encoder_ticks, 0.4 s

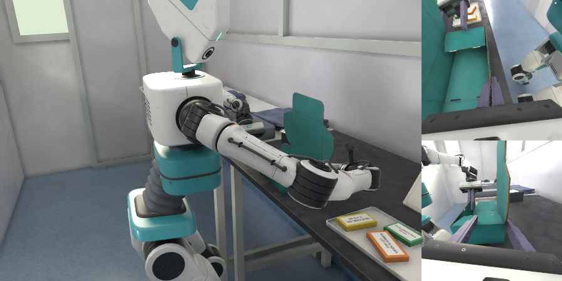R joints 62 57 -82 88 -22 57 -89, 461 -102 84, -3 97 -25, 98 -2 -20, 81. L joints 93 67 -116 129 -74 34 -44, 339 97 35, 3 -68 -73, -100 -3 -2, 3. Torso joints 299. Base. Camera -151 -1085 575, 24 92 -32, 96 -27 -5
2751,2693,1111,3048,1802,2695,1037,81,3110,2806,730,3510,1202,2439,1550,3,299,0,0,2048

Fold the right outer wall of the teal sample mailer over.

2778,2701,1077,3077,1774,2651,1104,86,3110,2805,731,3512,1196,2427,1559,0,299,0,0,2048
